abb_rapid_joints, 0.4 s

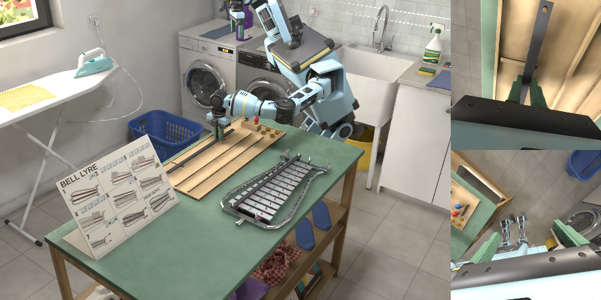R joints 14 140 55 102 -36 102 -131, 361 -238 385, 0 0 -100, 0 -100 0, 110. L joints 110 34 -77 73 -99 96 -107, 620 250 31, 0 0 -100, -58 82 0, 17. Torso joints 379. Base. Camera 1207 2139 1145, -27 -81 -51, -95 31 0
T_ROB_R: MoveAbsJ [14.3,139.6,54.6,101.6,-35.7,102.1,-131.0], vmax, fine, tool0;
T_ROB_R: g_MoveTo 110.0;
T_ROB_L: MoveAbsJ [110.3,34.1,-76.6,73.0,-99.4,95.7,-107.0], vmax, fine, tool0;
T_ROB_L: g_MoveTo 17.1;
Set_torso [378.9];
Set_base [0.0,0.0,0.0];

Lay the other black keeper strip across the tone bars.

T_ROB_R: MoveAbsJ [14.3,139.7,54.6,101.6,-35.6,102.1,-130.9], vmax, fine, tool0;
T_ROB_L: MoveAbsJ [115.4,36.3,-74.4,75.0,-96.5,101.8,-107.1], vmax, fine, tool0;
T_ROB_L: g_MoveTo 0.1;
Set_base [0.0,0.1,0.0];
